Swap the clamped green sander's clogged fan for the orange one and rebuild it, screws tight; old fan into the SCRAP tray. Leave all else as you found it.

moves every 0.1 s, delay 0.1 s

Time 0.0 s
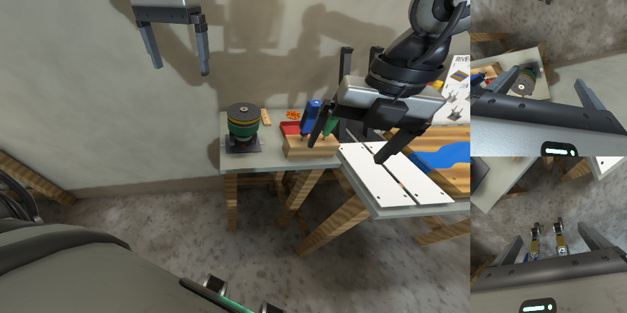C547 R552556304500600500594500465110e607514260 L468532342500600500406500534110e411487299 E521547

hold
R500497500 L500497500
R500491500e500491500 L500491500e500491500
R500485500e500484500 L500484500e500483500
R500484500e500483500 L500484500e499482500
R500489500e500489500 L500490500e499489500
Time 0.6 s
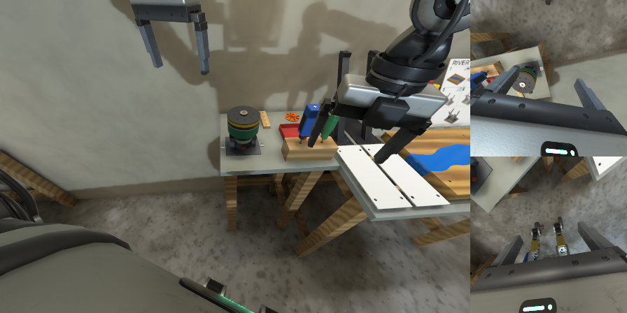C547 R552556304500600500594500465110e607515260 L468532342500600500406500534110e411488299 E521547

hold
hold
hold
B506500500
B519500500
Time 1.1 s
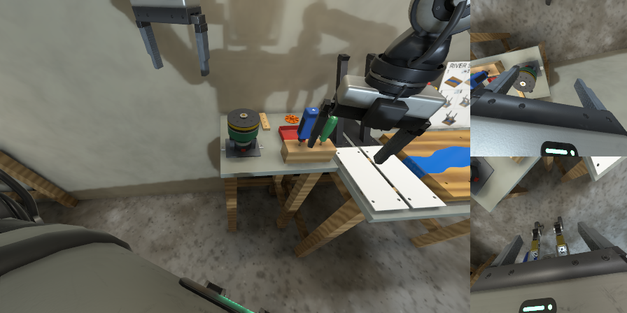C547 R552556304500600500594500465110e607514260 L468532342500600500406500534110e411487299 E521547

B535500500
B547500500
B553500500
L500500500 B554500499
B550500499
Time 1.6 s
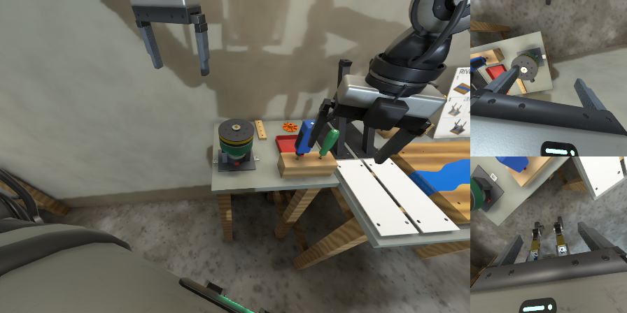C547 R552556304500600500594500465110e606514257 L468532342500600500406500534110e410487296 E521547

B541500500
B528500500
B513500500
B503500505
B501500516
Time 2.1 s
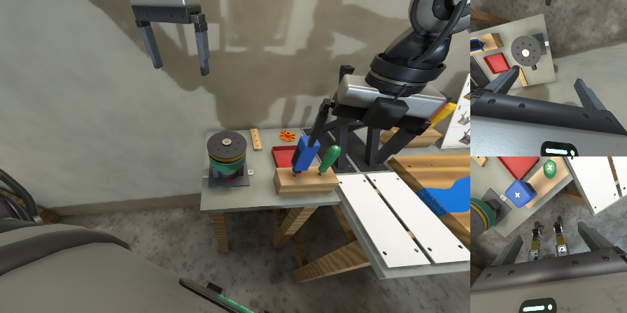C547 R551556304500600500594500465110e607514259 L468532342500600500406500534110e411487299 E521547

B504500529
L499501502 B508500541
B511501552
R499500500 L499500500 B513501561
B514501567
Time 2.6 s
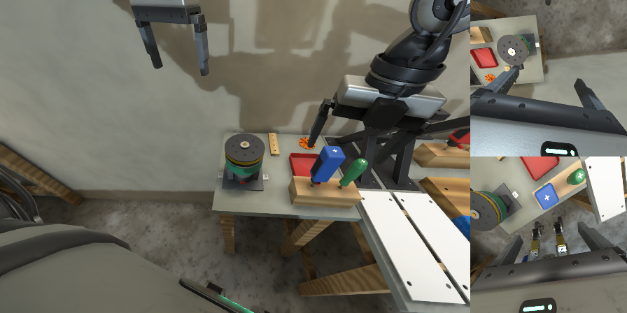C547 R551556304500600500594500465110e608514256 L468532342500600500406500534110e412487300 E521547

R499500501 L499500500 B515500571
B515501574
B515501574
B514501570
B513501564
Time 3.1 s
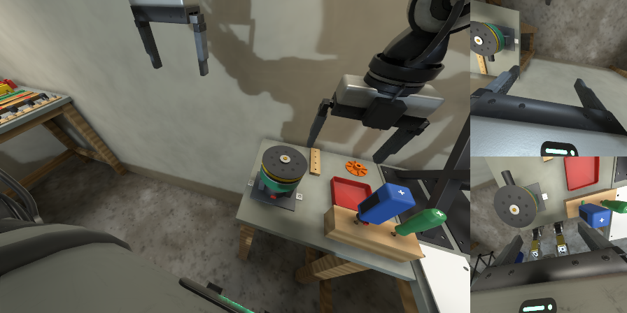C547 R551556304500600500594500465110e608514256 L467532342500600500406500534110e413488300 E521547

B512501557
B510500548
L501500500 B507500537
R501500499 B505500525
B502500512
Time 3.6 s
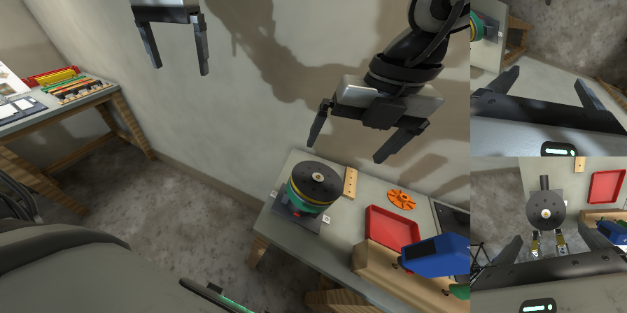C547 R551556304500600500594500465110e607514258 L468532342500600500406500534110e411488299 E521547

R501500499 L501500500
hold
hold
hold
hold
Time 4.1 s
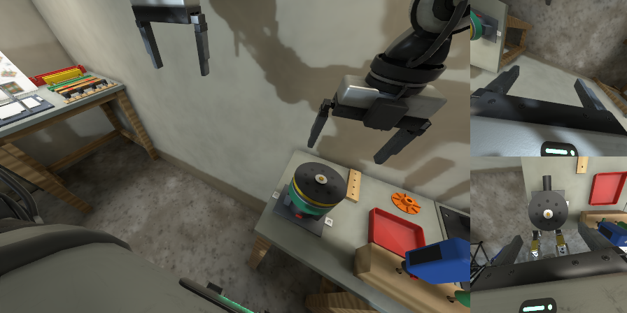C547 R552556303500600500594500465110e607514260 L468532342500600500406500534110e411487299 E521547

E489500
E463500
E430501
E398501
E377502
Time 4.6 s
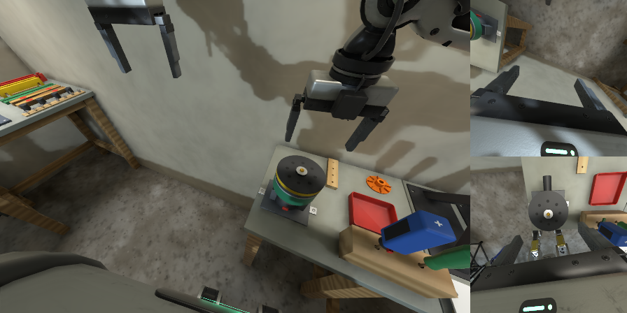C547 R537556312500600500599500483110e600514279 L447532334500600500401500516110e399487281 E510548

E370502
E379501
E403501
E438500
hold
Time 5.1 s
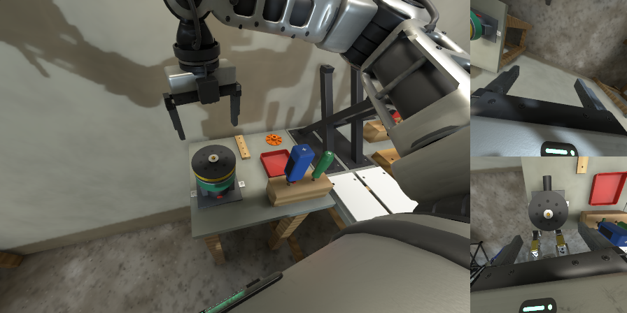C547 R480556318500600500589500545110e550514329 L395532283500600500411500455110e388487212 E474548

hold
hold
hold
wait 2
R506500500500505500460
R513501501500511500500
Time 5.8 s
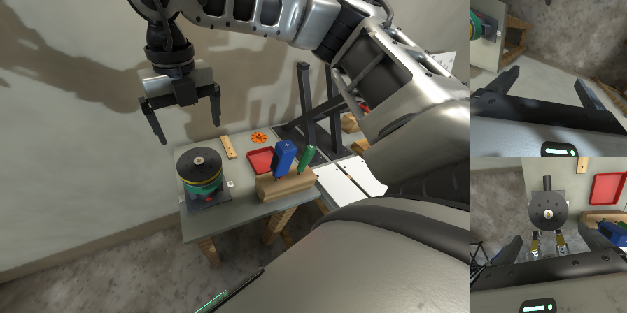C547 R474556316500600500586500551110e543514332 L391532276500600500414500449110e389487204 E470548

R524501501500521500500
R533501502500530500500
R540502502500536500500
R543502502500539500500
R544502502499540500500e546500487
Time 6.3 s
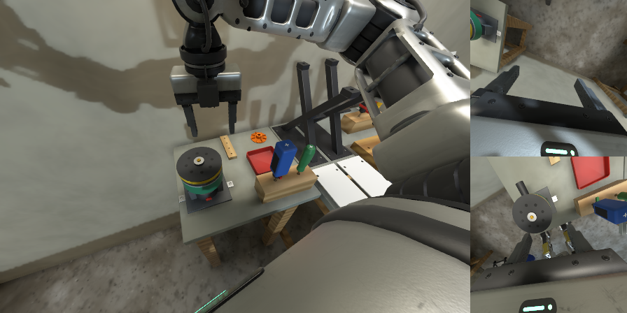C547 R489557317499600500600501508070e558514331 L391532276500600500414500449110e389487204 E470548

R544502502499540499500e547501484
R544502502500540499500
R544502502500540499500
R544502502500540500500
R543503502500539500500
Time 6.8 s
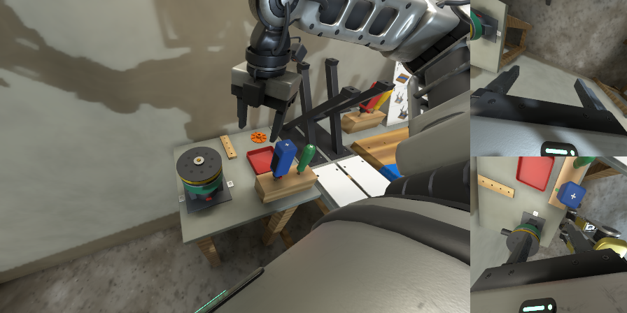C547 R513558319500600500577500436070e584517322 L391532276500600500414500449110e389487204 E470548

R536507502500533500500
R527511501500525499500
R516514501500515499500
R506514500
R501509500500501500500
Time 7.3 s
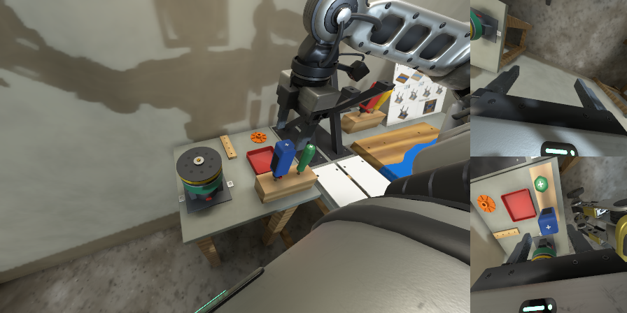C547 R530562320500600500532500405070e600524310 L391531276500600500414500449110e389487204 E470548

hold
hold
hold
R499506500
R499515500
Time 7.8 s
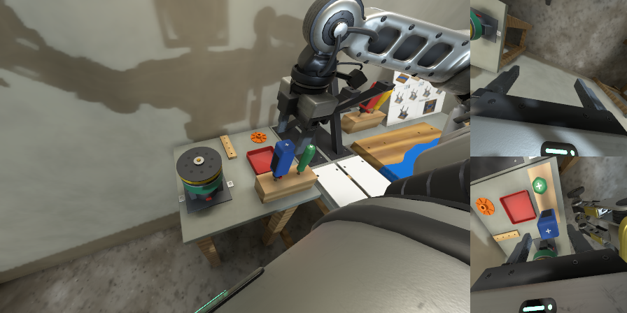C547 R531565320500600500531500405070e601525310 L391532276500600500414500449110e389487204 E470548

R499528500
R499538500
R500540500
R500535500
R500524500
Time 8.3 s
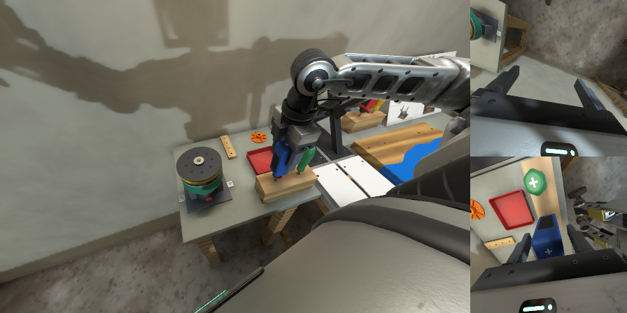C547 R530583320500600500532500405070e602528309 L391532276500600500414500449110e389487204 E470548

R500513500500500500500
R500506500
hold
hold
R500499500500500500460
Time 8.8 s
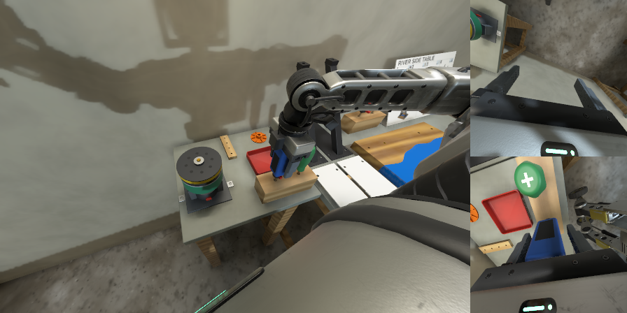C547 R530588320500600500532500405070e602529309 L391532276500600500414500449110e389487204 E470548

R500499500500500500460
R500500500500500500460
R500500501500500500460
R499500501500500500490
R499500500500500500490
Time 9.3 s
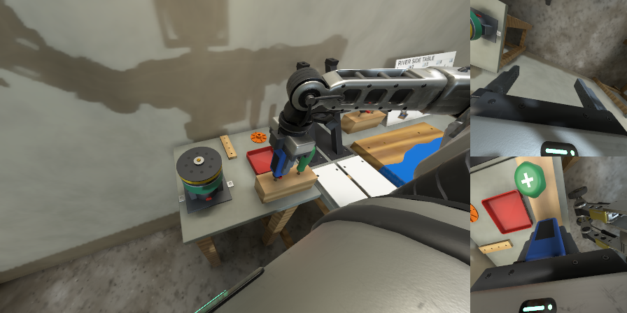C547 R530588320500600499532500405042e602529309 L391532276500600500414500449110e389487204 E470548

R500500500500500500490
hold
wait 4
L499499499501499500500
L498498498501498500500
L497496497502497500500
